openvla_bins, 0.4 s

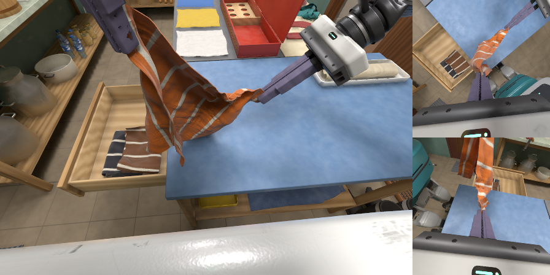R 133 -96 393, -67 46 58, -11 -83 54, 2. L -103 -122 210, 14 52 84, 89 31 -34, 2. Base. Head -5 56. Camera 1249, 0 -56 -83

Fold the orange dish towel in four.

142 129 106 129 146 117 5 124 136 130 134 154 161 4 128 128 128 128 128
